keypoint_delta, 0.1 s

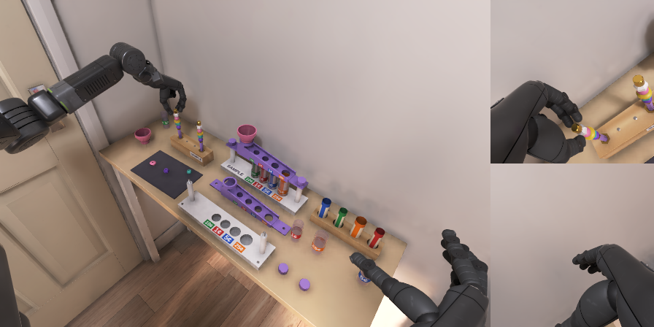R 211 322 184, -4 29 96, 96 -24 11, 96, tips 15 -12 123, 21 106 124, 4 106 125, -13 107 122, -28 104 102. L -225 498 794, -1 100 0, -69 0 -73, 18, tips 15 -30 124, 24 -63 125, 7 -63 125, -10 -41 61, -22 -40 56. Base. Camera 659, 1 68 73, 100 -2 0

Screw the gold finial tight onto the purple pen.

R501500500499500500499500500 L501500500517500495485500504t500499500i500500500m500500500r500500502l500500502 B500500500
